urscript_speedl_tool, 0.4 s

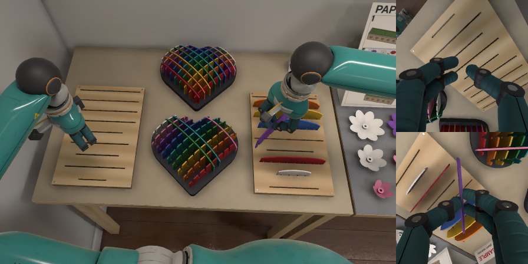R 193 658 367, -5 100 4, -69 -6 72, 0, tips 0 -7 145, 12 7 147, -12 7 146. L -271 677 336, 0 100 1, -68 -1 73, 10, tips 0 14 146, 12 -13 146, -12 -13 147. Base. Camera 819, 1 89 46, 100 -1 0

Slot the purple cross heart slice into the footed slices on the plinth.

speedl(in_tool([0.089, 0.117, 0.008, -0.01, 0.14, -1.78]), a=5) # right
rq_move(255) # right
set_thumb([0.000, 0.000, 0.000]) # right
set_index([0.000, 0.000, 0.000]) # right
set_middle([0.000, 0.000, 0.000]) # right
speedl(in_tool([0.000, 0.000, 0.000, 0.00, 0.00, 0.00]), a=5) # left
rq_move(235) # left
set_thumb([0.000, 0.000, 0.000]) # left
set_index([0.000, 0.000, 0.000]) # left
set_middle([0.000, 0.000, 0.000]) # left
set_base([0.000, 0.000, 0.000])
